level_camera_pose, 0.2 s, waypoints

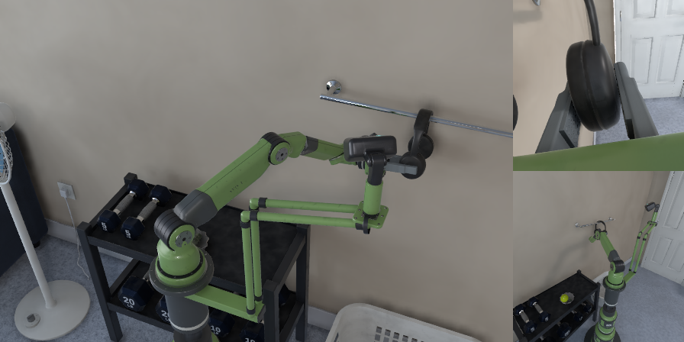R 416 1050 1306, 91 -8 -40, -41 -16 -90, 34. Camera 2117, -2 63 78, 100 3 0
R604762577591492460459484410034

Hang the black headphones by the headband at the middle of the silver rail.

R604762576591492460459485410062
